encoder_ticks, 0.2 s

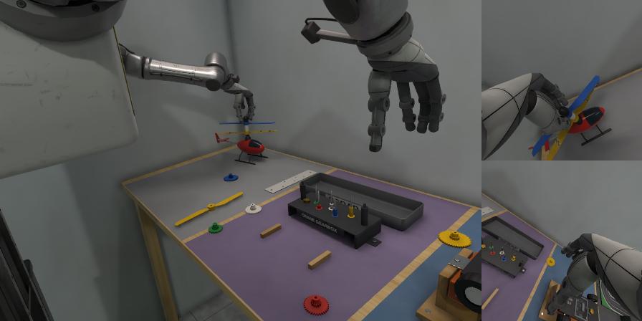R joints 57 72 -55 135 -129 82 -103, 482 -214 273, 0 0 -100, 100 0 0, 104, tips 9 -10 133, 25 112 135, 7 113 135, -11 113 131. L joints 36 72 -52 96 44 -52 59, 675 505 174, -1 1 -100, -97 -25 1, 25, tips 15 -30 134, 26 -71 136, 7 -71 135, -11 -43 71. Torso joints 813. Base. Camera 37 -474 424, 49 80 -34, 83 -55 -12
2702,2869,1425,3588,583,2979,871,104,9,-10,133,25,112,135,7,113,135,-11,113,131,2459,2871,1459,3143,2546,1454,2721,25,15,-30,134,26,-71,136,7,-71,135,-11,-43,71,813,0,0,2048

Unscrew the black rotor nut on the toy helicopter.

2702,2868,1425,3587,583,2979,870,104,9,-10,133,25,112,135,7,113,135,-11,113,131,2486,2907,1427,3110,2737,1599,2418,25,15,-29,134,26,-71,136,7,-71,135,-11,-43,71,813,0,0,2048
